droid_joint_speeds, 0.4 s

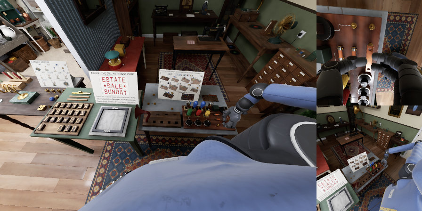R joints 89 106 -122 121 -61 -17 -56, 299 -675 100, 0 -1 -100, -92 39 0, 9, tips 0 -16 158, 15 15 160, -15 15 160. Torso joints 855. Base. Head -20 54. Camera 118 -35 885, 55 -19 -81, -34 -94 -1

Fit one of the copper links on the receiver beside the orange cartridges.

[-0.05, -0.04, -0.09, -0.04, 0.17, -0.03, -0.06, 1.00, 0.000, 0.000, 0.000, 0.000, 0.000, 0.000, 0.000, 0.000, 0.000, 0.000, 0.000, 0.000, 0.000, 0.00, 0.00]
